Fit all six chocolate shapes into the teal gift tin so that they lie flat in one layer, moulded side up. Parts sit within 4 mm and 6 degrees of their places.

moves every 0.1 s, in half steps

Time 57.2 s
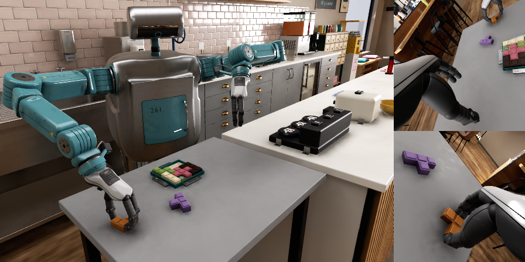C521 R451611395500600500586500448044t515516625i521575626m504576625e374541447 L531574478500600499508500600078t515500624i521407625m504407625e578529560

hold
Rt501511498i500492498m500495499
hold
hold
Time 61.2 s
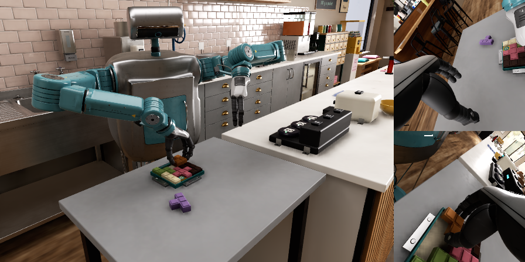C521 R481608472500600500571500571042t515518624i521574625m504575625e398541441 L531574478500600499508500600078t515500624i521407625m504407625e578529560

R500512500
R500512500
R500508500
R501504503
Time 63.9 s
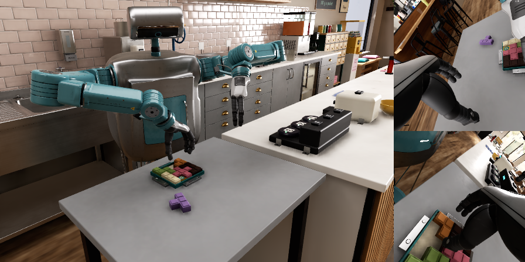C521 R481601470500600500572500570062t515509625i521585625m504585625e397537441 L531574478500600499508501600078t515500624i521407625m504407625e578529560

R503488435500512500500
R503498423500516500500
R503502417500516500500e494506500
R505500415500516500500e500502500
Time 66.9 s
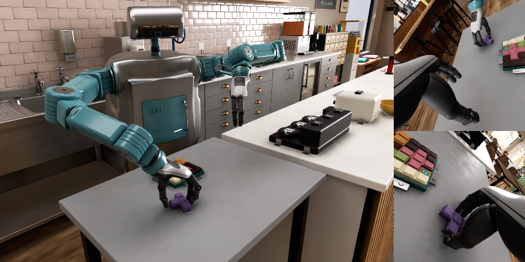C521 R484612415500600500592500540052t515514625i521580625m504581625e405550440 L531574478500600499508501600078t515500624i521407625m504407625e578529560

Rm500495500
Rt500504500i500495500m500495500
Rt500499500i499500500m500495500
Rt500501500m500499500
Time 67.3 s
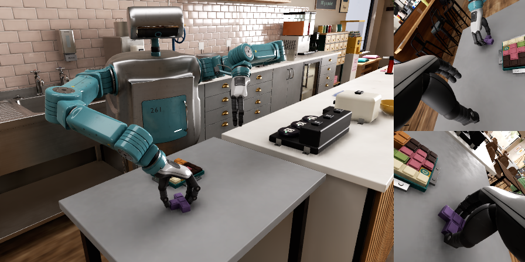C521 R484612415500600500592500540045t515516625i521576625m504576626e405550440 L531574478500600499508501600078t515500624i521407625m504407625e578529560

Rt500505499i500498499
Rt501511498i500494499m500499499
Rt501512498i500493499m500497499
hold
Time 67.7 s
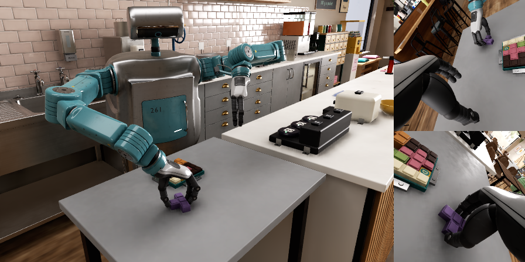C521 R484612415500600500592500540043t515518624i521576625m504576625e405550440 L531574478500600499508500600078t515500624i521407625m504407625e578529560

Ri500492499m500495499
Rt500510499
hold
hold
R500494500
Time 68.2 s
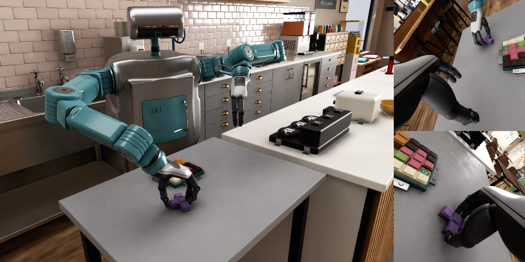C521 R484612415500600500592500540043t515518624i521575625m504575625e405550440 L531574478500600499508500600078t515500624i521407625m504407625e578529560

R499484502
R499468502
R499458504500496500500
R497454516500484500500e500474500
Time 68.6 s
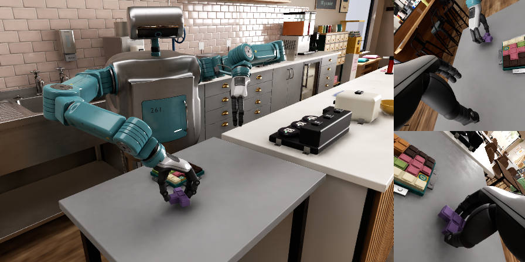C521 R484606416500600500591500541043t515518624i521575625m504575625e404547440 L531573478500600499508500600078t515500624i521407625m504407625e578529560

R495460528500470500500e506476500
R492474542500456500500
R491488552500446500500
R490496556500440500500
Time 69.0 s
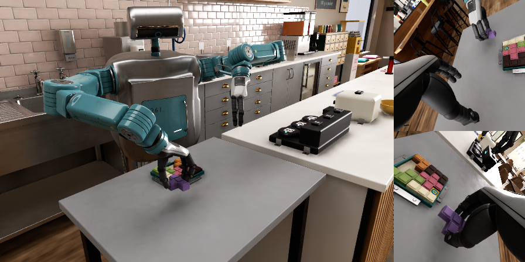C521 R482600424500600500576500565043t515518624i521575625m504575625e406544440 L531574478500600499508500600078t515500624i521407625m504407625e578529560

R489500558499438502500
R489500558499438502500e525498502
R487500557502438501500e522496503
R489500558502440501500e527496503
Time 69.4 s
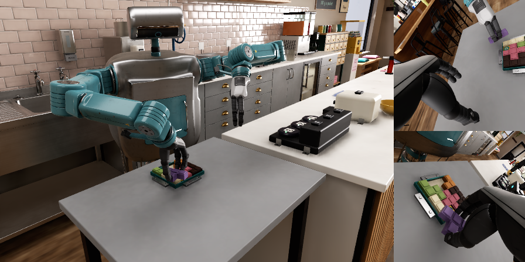C521 R480600436500600500539500592043t515518624i521575625m504575625e410544441 L531573478500600499508500600078t515500624i521407625m504407625e578529560

R487502557502440501500
R489500558500440500500
R490500556499440502500
R489498558499438502500e528496505
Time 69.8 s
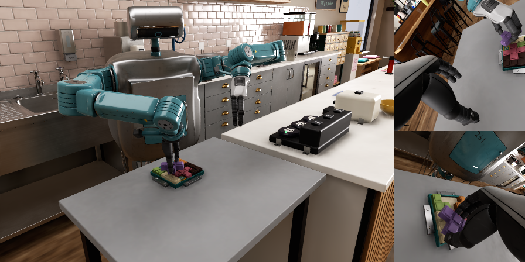C521 R477600448500600500496500600043t515518624i521575625m504575625e415545441 L531574478500600500508500600078t515500624i521407625m504407625e578529560

R489500558500438500500e528492505
R489500558502440501500e525492506
R488502555502440501500e527494507
R489506551500444500500
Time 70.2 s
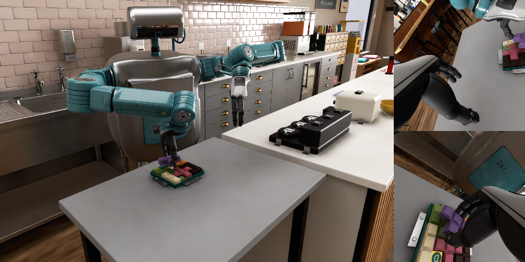C521 R475600460500600500453500588043t515518624i521575625m504575625e421543442 L531573478500600499508500600078t515500624i521407625m504407625e578529560

R490512547500450500500
R492516535499464502500
R495516521501478503500
R499512510502490501500
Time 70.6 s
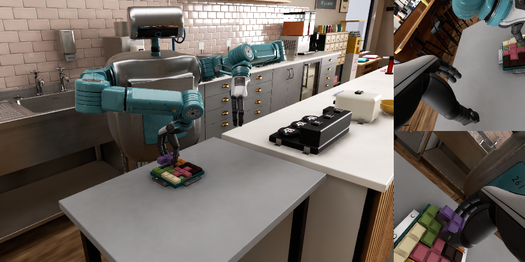C521 R473603467500600500431500572043t515518624i521575625m504575625e426545444 L531574478500600499508500600078t515500624i521407625m504407625e578529560

R501506503
R500502500500500500500t502511498i499494499m501497499
hold
hold
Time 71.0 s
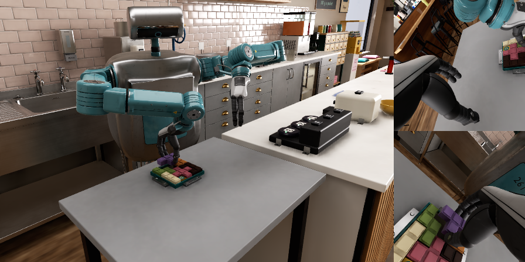C521 R473604468500600500429500571042t516518624i521575625m504575625e426545444 L531574478500600499508500600078t515500624i521407625m504407625e578529560

hold
R501502498
R501502496
R501504496
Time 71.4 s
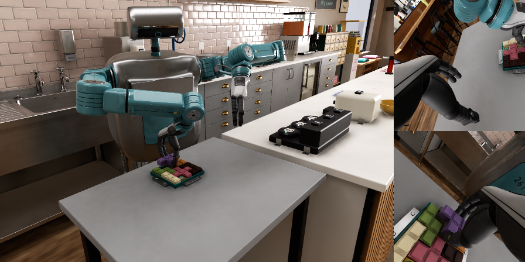C521 R473604467500600500430500571042t516518624i521575625m505575625e426545444 L531574478500600499508500600078t515500624i521407625m504407625e578529560

R501506498
R500510500
R500512500
R500510500t500510498
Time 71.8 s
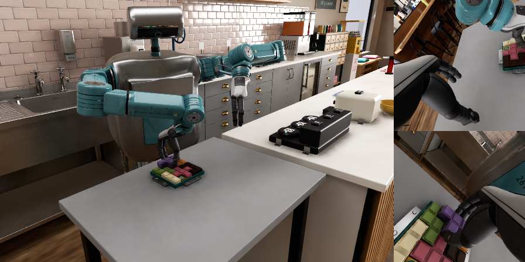C521 R473606467499600500429499571042t516518624i521575625m505575625e426547444 L531574478500600499508500600078t515500624i521407625m504407625e578529560

R500506500498498499500
R500504500499498497500
R501502498497500495500
R500504500492500491500
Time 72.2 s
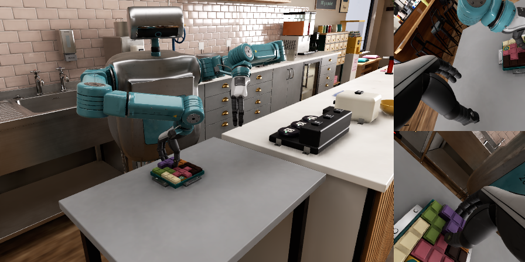C521 R474607467501600499429502570042t516518624i521575625m505575625e426547444 L531574478500600499508501600078t515500624i521407625m504407625e578529560

R497506503487500487500e485486495
R496506505486500485500
R494506504485500487500
R497504503491500491500
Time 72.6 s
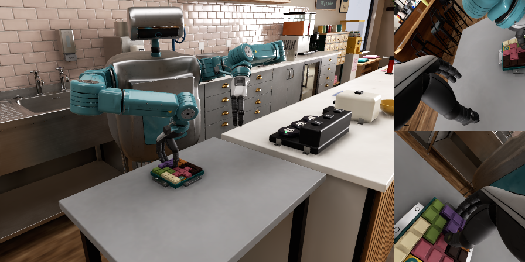C521 R473609467511599489430515569043t516518624i521575625m505575625e422545442 L531574478500600500508500600078t515500624i521407625m504407625e578529560

hold
hold
Rt499508499i500495499
Rt500503500i500498500m500499500
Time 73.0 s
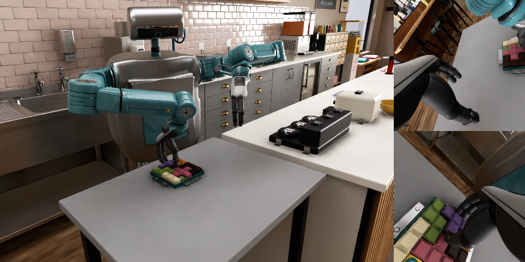C521 R473609467513598488430518569043t516518624i521575625m505575625e421544442 L531574478500600499508501600078t515500624i521407625m504407625e578529560

Rt500499500i500501500m500501500
Rt500499500
Rt500498500i500502500m500502500
Rt500498500i500502500m500503500
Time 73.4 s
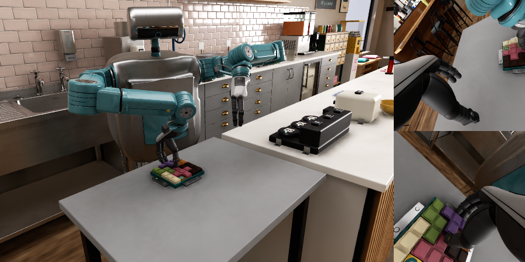C521 R473609467513598488430518569046t515516624i521577625m505577625e421544442 L531574478500600499508500600078t515500624i521407625m504407625e578529560

Rt500497500i500504500m500504500
hold
Rt500498500
hold
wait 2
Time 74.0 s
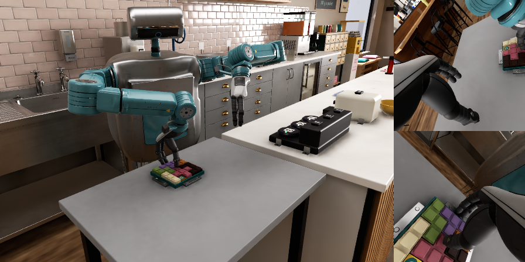C521 R473609467513598488430518569053t515513624i521581625m505581625e421544442 L531574478500600499508500600078t515500624i521407625m504407625e578529560

R500494500
R500488500
R500476500
R498466499500502500500t500498500i500503500m500503500
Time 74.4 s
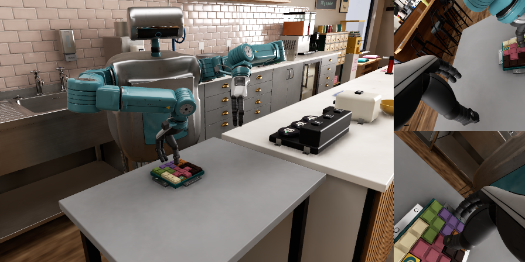C521 R473605467513598488430518569053t515513624i521581625m505581625e421543442 L531574478500600499508500600078t515500624i521407625m504407625e578529560

R495460496500506500500t500492500i500508500m500508500
R490462492502514501500t500487500i500513500m500513500
R480470483504528499500t500483500i500516500m500516500e460484495
R470476475508542496500t500482499i500514500m500518500e439492492
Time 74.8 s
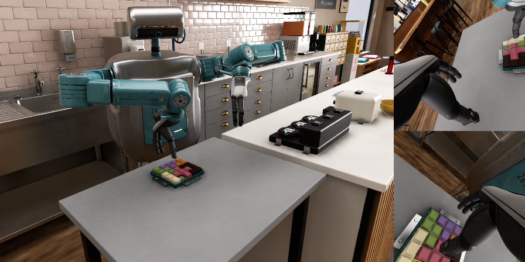C521 R470598465511599488441516579084t515497624i521597625m504596626e416540442 L531573478500600499508501600078t515500624i521407625m504407625e578529560

R463480471509552497500i500509500e422496493
R460482468509556497500i500507499e419502496
R461482466508556496500e415500501
R460482468508558496500t500499500e413498507
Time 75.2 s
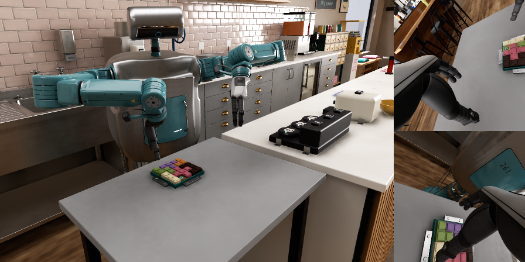C521 R462594458510599490478512597096t515488623i521605625m504606625e399539441 L531574478500600499508500600078t515500624i521407625m504407625e578529560

R458482467509558497500
R458482467509558497500
R458482467507558498500
R460480468507558498500
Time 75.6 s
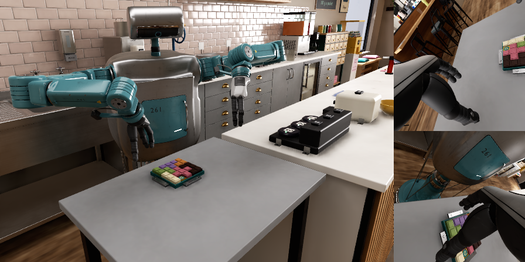C521 R453590451508599492521506598096t515488623i521605625m504606625e381540444 L531574478500600499508501600078t515500624i521407625m504407625e578529560

R460480468507556498500
R460482468507556498500e433496530
R460482468506558500500
R460482468506558500500
